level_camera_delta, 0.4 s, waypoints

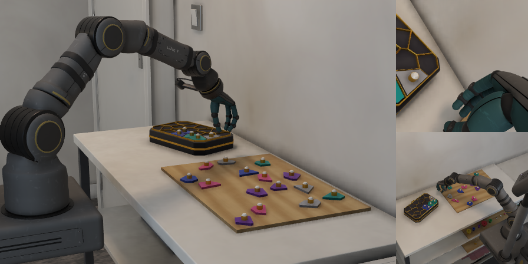R 65 426 1745, 1 100 0, 76 -1 65, 17, tips 13 25 104, 18 54 105, 3 54 105. Base. Camera 513, 0 24 97, 100 1 0

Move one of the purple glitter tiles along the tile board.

R601504373499483500499t500500500i500500500m500500500 B500500500
